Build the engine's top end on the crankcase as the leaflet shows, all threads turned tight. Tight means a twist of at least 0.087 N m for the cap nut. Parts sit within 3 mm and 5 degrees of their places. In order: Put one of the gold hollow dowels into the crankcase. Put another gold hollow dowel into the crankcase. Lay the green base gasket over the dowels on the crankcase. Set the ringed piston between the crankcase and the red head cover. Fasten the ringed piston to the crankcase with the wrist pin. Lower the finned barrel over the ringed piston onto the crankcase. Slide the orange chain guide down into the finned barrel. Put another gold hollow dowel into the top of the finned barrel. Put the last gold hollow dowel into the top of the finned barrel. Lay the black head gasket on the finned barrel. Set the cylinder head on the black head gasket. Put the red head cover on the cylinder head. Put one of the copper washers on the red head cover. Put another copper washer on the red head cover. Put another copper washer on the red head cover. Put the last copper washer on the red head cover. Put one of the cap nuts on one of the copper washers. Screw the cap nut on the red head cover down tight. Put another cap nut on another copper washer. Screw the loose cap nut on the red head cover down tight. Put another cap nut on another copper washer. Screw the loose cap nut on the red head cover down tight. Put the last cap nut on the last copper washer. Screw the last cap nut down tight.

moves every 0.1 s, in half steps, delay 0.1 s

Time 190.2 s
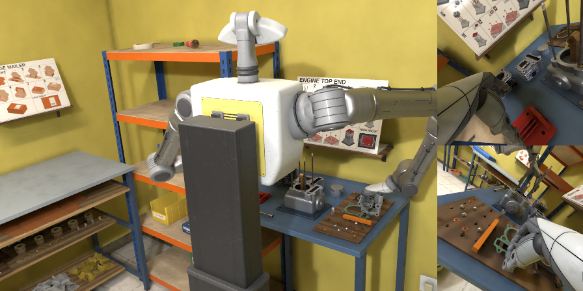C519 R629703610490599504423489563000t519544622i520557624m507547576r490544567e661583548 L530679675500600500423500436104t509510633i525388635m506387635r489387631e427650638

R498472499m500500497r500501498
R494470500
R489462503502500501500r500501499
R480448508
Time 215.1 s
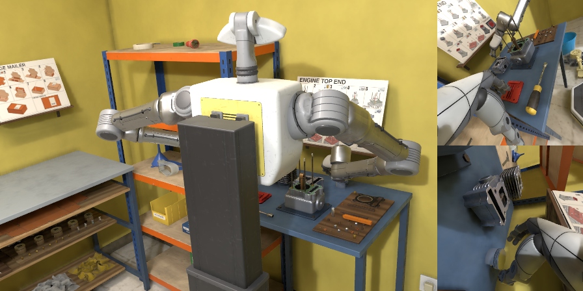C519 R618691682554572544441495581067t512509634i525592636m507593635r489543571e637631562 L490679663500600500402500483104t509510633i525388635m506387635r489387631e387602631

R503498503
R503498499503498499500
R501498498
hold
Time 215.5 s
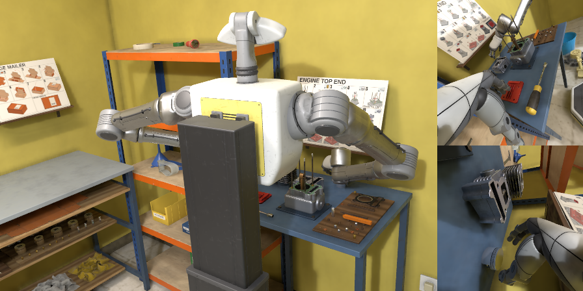C519 R619691684555568548439494579067t512509634i525592636m507593635r489543571e635633562 L490679663500600500402500483104t509510633i525388635m506387635r489387631e387602631

hold
hold
R508510501
R516524503
R517528506
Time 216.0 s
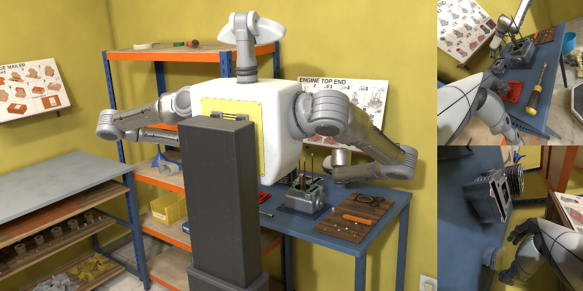C519 R620693685555568548439494579067t512509634i525592636m507593635r489543571e634635562 L490679663500600500402500483104t509510633i525388635m506387635r489387631e387602631

R513526504
R508524501
R504520499
R503510499
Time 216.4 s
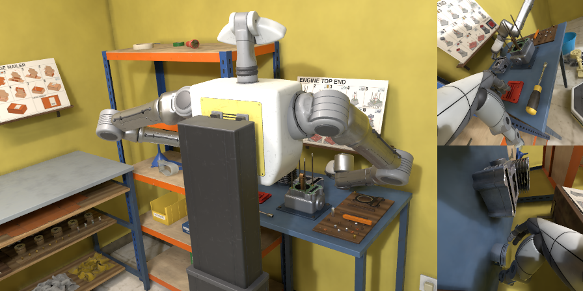C519 R622699686555568548439494579067t512509634i525592636m507593635r489543571e630639562 L490679663500600500402500483104t509510633i525388635m506387635r489387631e387602631

hold
R501498498
Rt500502500i500499500m500498500
Rt501505500i500496500m500495500
hold
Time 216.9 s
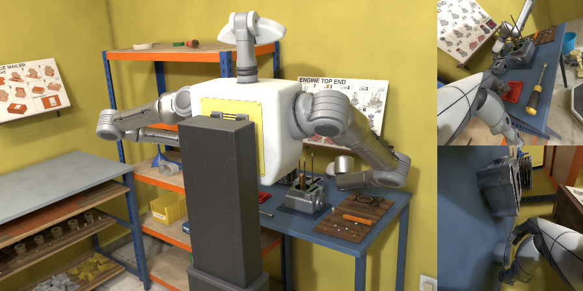C519 R622700686555568548439494579064t512511634i525591636m507591635r489543571e630639563 L490679663500600500402500483104t509510633i525388635m506387635r489387631e387602631

Rt501505500i500496500m500495500
Rt501504500i500495500m500495500
Rt501504500m500495500
Rt501504500i500495500m500495500
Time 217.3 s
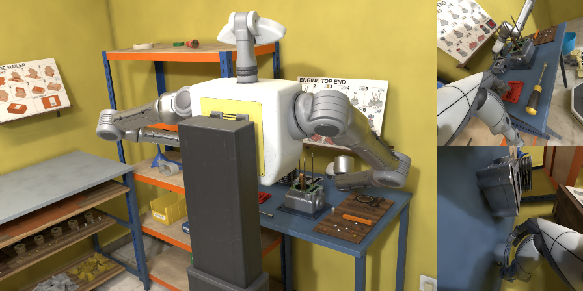C519 R622700686555568548439494579052t513516634i525585636m507585635r489543571e630639563 L490679663500600500402500483104t509510633i525388635m506387635r489387631e387602631

Rt501504500i500495500m500495500
Rt500499500i500495500m500499500
Ri500494500
Ri500494500m500501500
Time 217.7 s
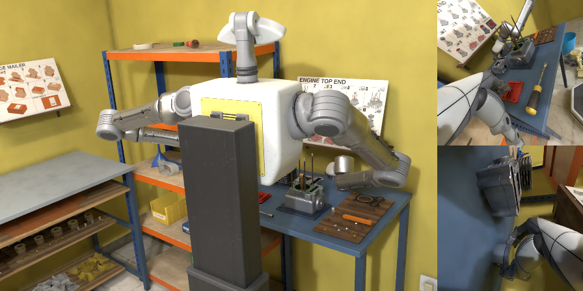C519 R622700686555568548439494579049t513516634i525579636m507583636r489543571e630639563 L490679663500600500402500483104t509510633i525388635m506387635r489387631e387602631

Ri500494500
Rt500506499i500498499m500497499
Rt501516498i500495498m500492498r500501498
Rt502525496i499491498m500489497r500500497
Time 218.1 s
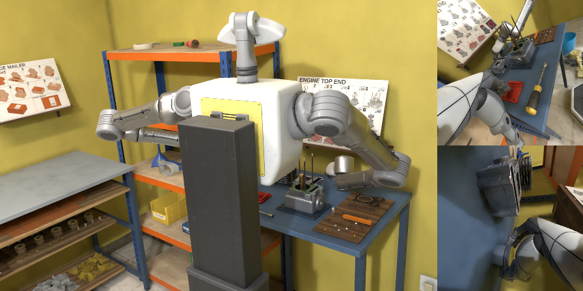C519 R622700686555568548439494579046t513517634i526577635m507582635r489543571e630639562 L490679663500600500402500483104t509510633i525388635m506387635r489387631e387602631

Rt502524496i499489498m500490498r500500497
Rt502524495i498488497m500488497r500500497
Rt502523495i498487497r500500497
Rt502523495r500500497
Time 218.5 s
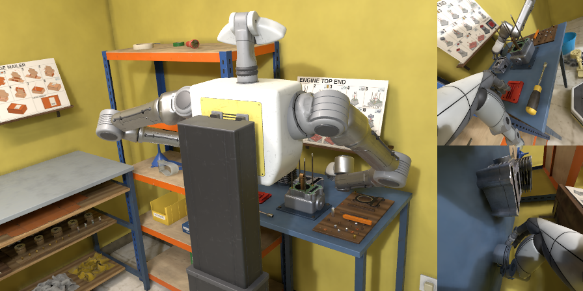C519 R622700686555568548439494579044t513519634i526577635m507581635r489544567e630639563 L490679663500600500402500483104t509510633i525388635m506387635r489387631e387602631

Rt502523495r500500497
Rt502523495r500501497
R499496496t502523495r500501497
R498488493t502523495r500501497
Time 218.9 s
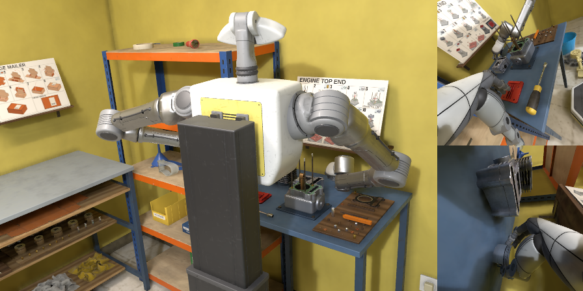C519 R622700686555568548439494579044t513519634i526577635m507581635r489544563e630639562 L490679663500600500402500483104t509510633i525388635m506387635r489387631e387602631

R498478487t502523495
R490478465t502523495r500501498
R484484446t502523495r499502499e526492464
R481486437t502523495e526494458
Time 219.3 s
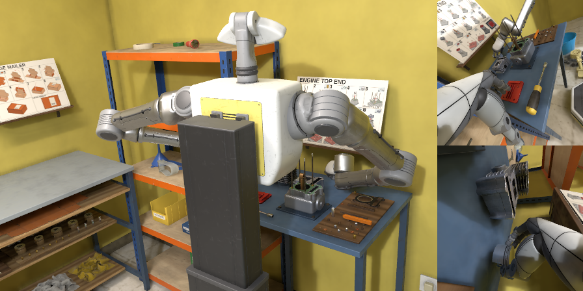C519 R620697680555568548439494579044t513519634i526577635m507581635r489546560e635637557 L490679663500600500402500483104t509510633i525388635m506387635r489387631e387601631

R481486435t502523495
R481488435t502523495
R480484439t502523495
R478478444t502523495
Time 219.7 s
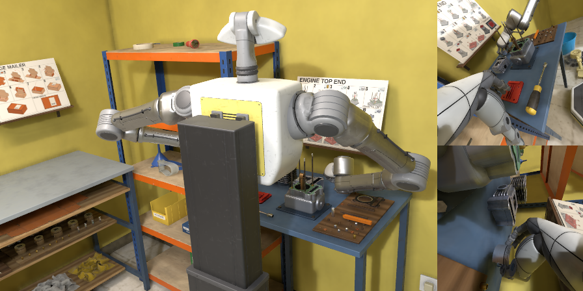C519 R616694666555568548439494579044t513519634i526577635m507581635r488547560e639637546 L490679663500600500402500483104t509510633i525388635m506387635r489387631e387601631

R480470451t502523495
R480460458t502523495
R480452464t502523495
R480450470501502498500t502523495e520474498
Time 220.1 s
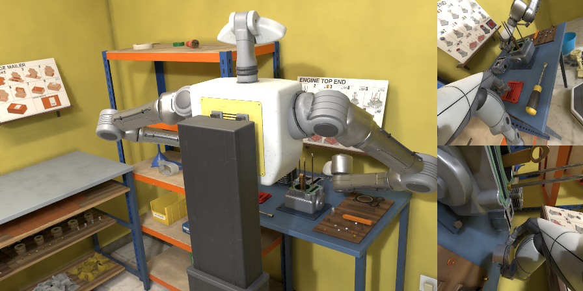C519 R611686657555568548439494579044t513519634i526577635m507581635r488547560e644634540 L490679663500600500402500483104t509510633i525388635m506387635r489387631e387601631

R481450475500504500500t502523495
R486456472500508500500t502523495
R490464467500514500500t502523495
R492476460500524500500t502523495
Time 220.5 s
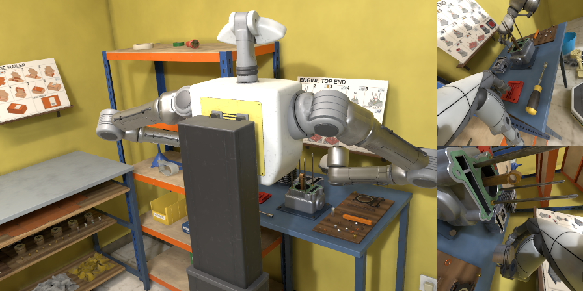C519 R608676651558568545444493583044t513519634i526577635m507581635r488547560e646631539 L490679663500600500402500483104t509510633i525388635m506387635r489387631e387601631

R496486454501530498500t502523495
R497494453499534497500t502523495
R497496451498536499500t502523495
R499496451500534500500t502523495
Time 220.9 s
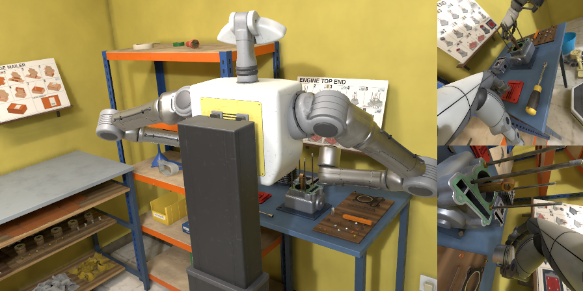C519 R608675640567568529465494594044t513519634i526577635m507581635r488547560e641638537 L490679663500600500402500483104t509510633i525388635m506387635r489387631e387601631

R500496456501530498500t502523495e473530498
R500498466501524498500t502523495e480522504
R499498479501516498500t502523495
R500498487501510498500t502523495
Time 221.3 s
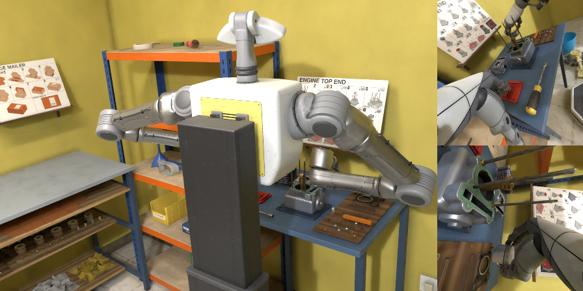C519 R608674632571568517482494598044t513519634i526577635m507581635r488547560e637643536 L490679663500600500402500483104t509510633i525388635m506387635r489387631e387602632

Rt502523495
Rt502523495
Rt502523495
R500496500t502523495
R500480506t502523495
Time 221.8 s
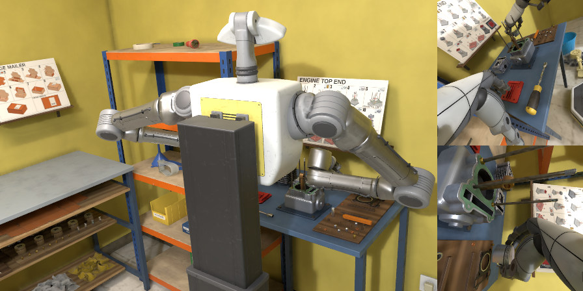C519 R608674632572568516484494599044t513519634i526577635m507581635r488547560e636644536 L490679663500600500402500483104t509510633i525388635m506387635r489387631e387602632

R501460515t502523495
R500438527t501523495
R499418535t501523495e511468558
R497410541t501523495
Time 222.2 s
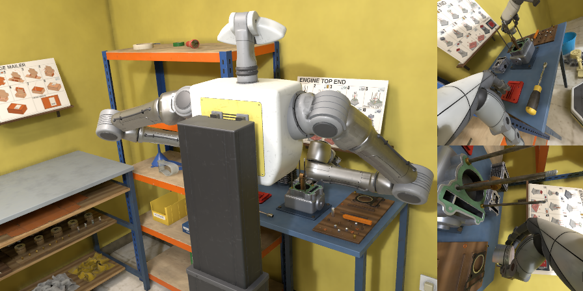C519 R608664637572568516484494599044t513519634i526577635m507581635r488547560e637640544 L490679663500600500402500483104t509510633i525388635m506387635r489387631e387602632

R495408542t501523495
R484420541t501523495
R471432543t501523495
R456448545500500500500t501524495e472478579
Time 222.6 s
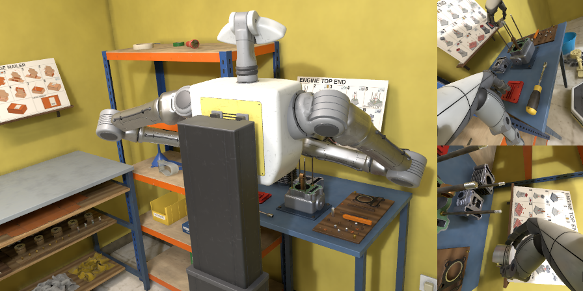C519 R606646647572568516484494599044t513519634i526577635m507581635r488547560e635634560 L490679663500600500402500483104t509510633i525388635m506387635r489387631e387602631

R441464544t501524495e461482580
R426480545t501523495e447492579
R416490546t501524495
R409494546t501524495i499488497
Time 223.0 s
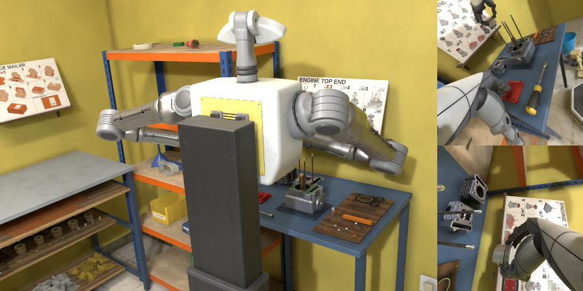C519 R592640658572568515484494599044t513519634i526577635m507581635r488547560e624632578 L490679663500600500402500483104t509510633i525388635m506387635r489387631e387602631

R410500544t501524495
R416508538t501524495e432496554
R423520530t501524495e438500541
R432538520t502524495e445510526
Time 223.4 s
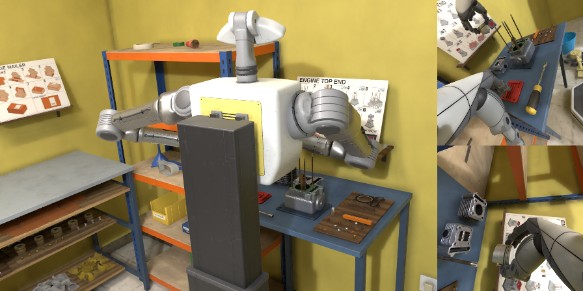C519 R574640667572568515485495599044t513519634i526577635m507581635r488547560e612632588 L490679663500600500402500483104t509510633i525388635m506387635r489387631e387602631

R441554512t502524495i498489498
R451570501t502524495
R458582493t502524495
R464590488t502523495i498488497
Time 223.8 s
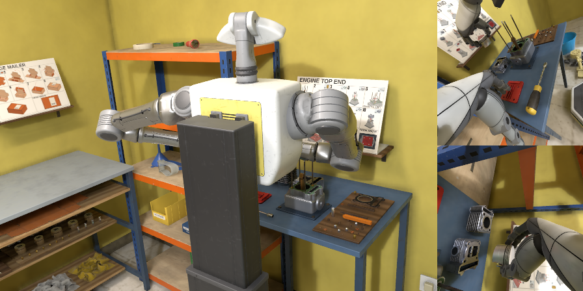C519 R560655670572568515485494599044t513519634i526577636m507581635r488547560e599638590 L490679663500600500402500483104t509510633i525388635m506387635r489387631e387602631

R467594485t502523495e473530481
R465596484t502524495e480516491
R467596485t502524495e486496510
R469592486t502524495e483492513
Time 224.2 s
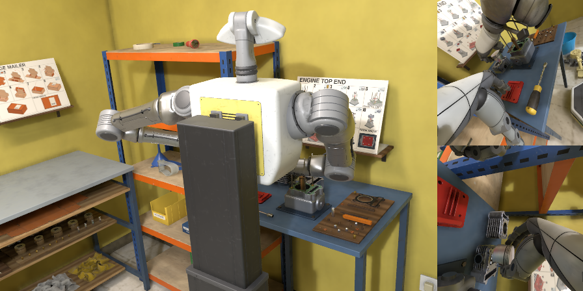C519 R552676668572568515484494599044t513519634i526577635m507581635r488547560e593641589 L490679663500600500402500483104t509510633i525388635m506387635r489387631e387602631

R473582487t502524495e474508502
R480560489t502524495e475516494
R486536491t502524495
R494516494t502524495
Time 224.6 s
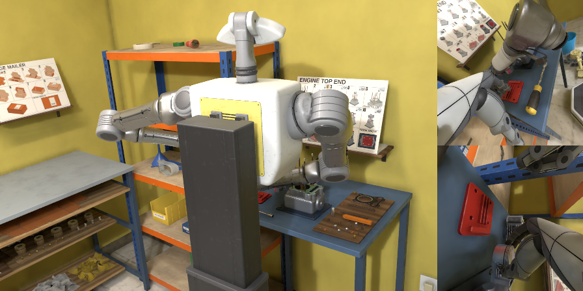C519 R547692666572568515484494599044t513519634i526577635m507581635r488547560e588644588 L490679663500600500402500483104t509510633i525388635m506387635r489387631e387602631

R497506495t502524495
Rt502524495
R499498497t502524495
Rt502524495
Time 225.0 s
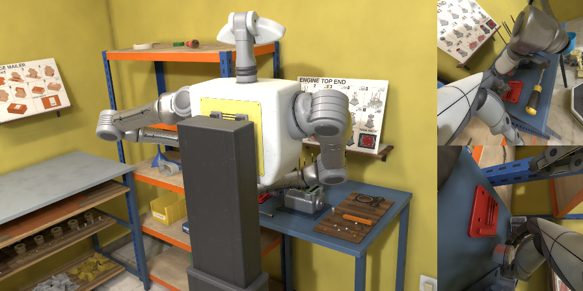C519 R546694666572568516484494599044t513519634i526577635m507581635r488547560e588644588 L490679663500600500402500483104t509510633i525388635m506387635r489387631e387602631

Rt502524495
Rt502524495
Rt502524495
R501500498t502524495
R501510498t502524495
R501520496t502524495
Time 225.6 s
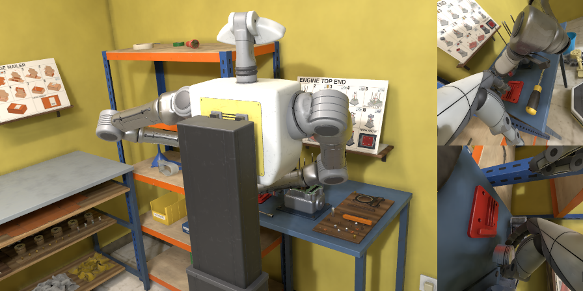C519 R546695666572568516484494599044t513519634i526577635m507581635r488547560e588644588 L490679663500600500402500483104t509510633i525388635m506387635r489387631e387602631

R501520496t502524495
R499518497t502524495
R499514497t502524495
R501510496t501518497i499491499m499491498
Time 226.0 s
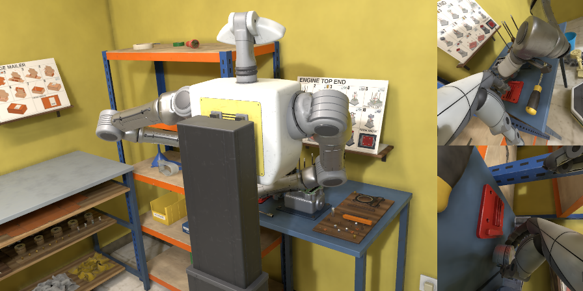C519 R546700666572568516484494599044t513519634i526577635m507581635r488547560e586646587 L490679663500600500402500483104t509510633i525388635m506387635r489387631e387602631

R501504496t500506499i500497499m500497499
Rt500499500i500501500m500501500
hold
Ri500501500m500501500
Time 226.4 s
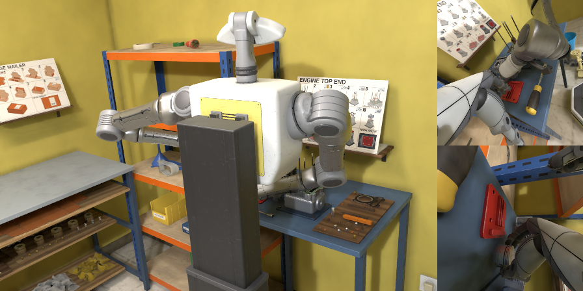C519 R546700666572568516484494599048t513517634i526579636m507583635r488547560e586646586 L490679663500600500402500483104t509510633i525388635m506387635r489387631e387602631

Rt500499500i500501500m500501500
Rt500498500i500503500m500503500
Rt499494500i500508500m500506500r500499503
Rt499492500i500512500m500509500r500499506
R501498498i500511500
Rt500497500r501499506
